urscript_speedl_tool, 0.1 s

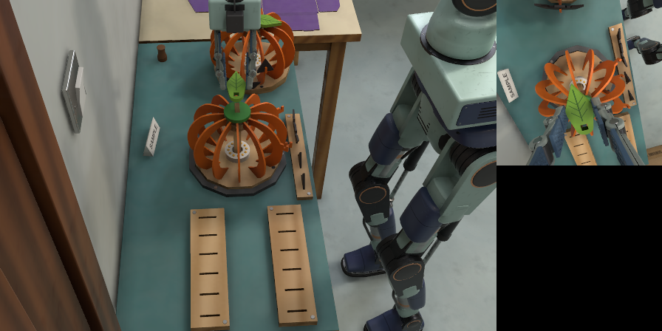R -18 832 941, 1 99 -15, 100 -1 2, 39. Base. Camera 1848, 1 76 65, 100 -1 0

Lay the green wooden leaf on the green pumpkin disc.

speedl(in_tool([0.001, 0.004, 0.040, -0.03, -0.01, -0.07]), a=5)
rq_move(201)
set_base([0.000, 0.000, 0.00])
